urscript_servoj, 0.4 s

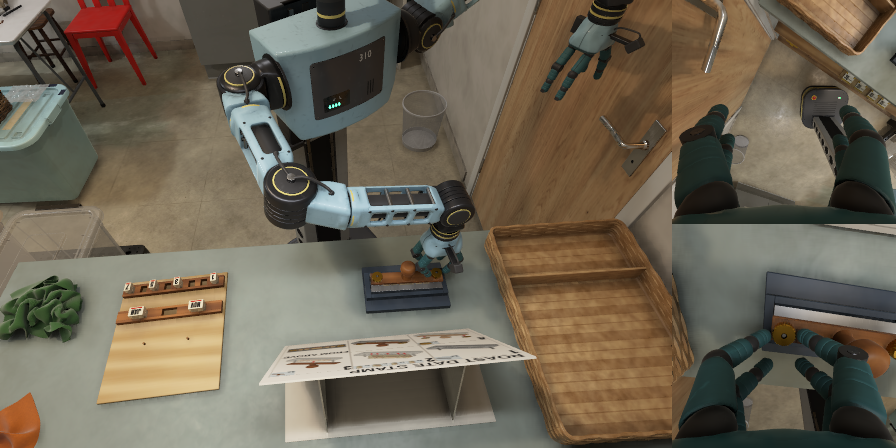R joints 83 15 -97 80 -96 80 -2, 489 -18 78, 0 0 -100, -37 -93 0, 26, tips 18 -21 131, 19 21 131, -19 20 131, -19 -21 131. L joints -5 115 19 101 117 -98 108, 402 412 347, 0 0 -100, 0 -100 0, 112, tips 19 66 131, 19 -66 131, -19 -66 131, -19 66 131. Torso joints 726. Base. Camera 775 -439 863, -53 30 -80, 55 84 -5
servoj([1.4417, 0.2694, -1.6961, 1.4044, -1.6681, 1.3876, -0.0372]) # right
rq_move(196) # right
set_thumb([0.018, -0.021, 0.131]) # right
set_index([0.019, 0.021, 0.131]) # right
set_middle([-0.019, 0.020, 0.131]) # right
set_ring([-0.019, -0.021, 0.131]) # right
servoj([-0.0811, 2.0083, 0.3311, 1.7650, 2.0493, -1.7019, 1.8894]) # left
rq_move(0) # left
set_thumb([0.019, 0.066, 0.131]) # left
set_index([0.019, -0.066, 0.131]) # left
set_middle([-0.019, -0.066, 0.131]) # left
set_ring([-0.019, 0.066, 0.131]) # left
set_torso([0.726])
set_base([0.000, 0.000, 0.0000])

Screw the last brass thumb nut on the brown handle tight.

servoj([1.4307, 0.2373, -1.6797, 1.3557, -1.6749, 1.3992, 0.4270]) # right
rq_move(239) # right
set_thumb([0.018, -0.014, 0.129]) # right
set_index([0.019, 0.013, 0.129]) # right
set_middle([-0.019, 0.013, 0.129]) # right
set_ring([-0.019, -0.013, 0.129]) # right
